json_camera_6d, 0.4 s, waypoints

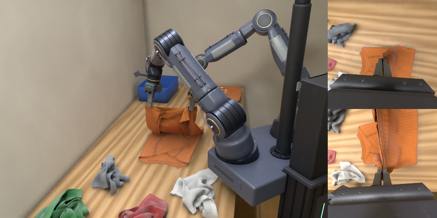R 133 -6 1405, -16 93 33, 29 -28 92, 4. L -70 -20 1464, -15 93 33, 28 -28 92, 2. Base. Camera 809, -5 -91 -41
{"right": {"position": [0.133, -0.006, 1.405], "rotation": [-0.945, -0.240, 0.225, 0.288, -0.279, 0.916], "gripper": 0.004}, "left": {"position": [-0.070, -0.020, 1.464], "rotation": [-0.947, -0.235, 0.220, 0.282, -0.279, 0.918], "gripper": 0.002}, "base": [0.000, 0.000, 0.000]}

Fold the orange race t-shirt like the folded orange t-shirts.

{"right": {"position": [0.133, -0.006, 1.405], "rotation": [-0.945, -0.240, 0.224, 0.288, -0.278, 0.916], "gripper": 0.006}, "left": {"position": [-0.070, -0.021, 1.464], "rotation": [-0.947, -0.235, 0.219, 0.282, -0.280, 0.918], "gripper": 0.000}, "base": [-0.020, 0.020, -0.001]}
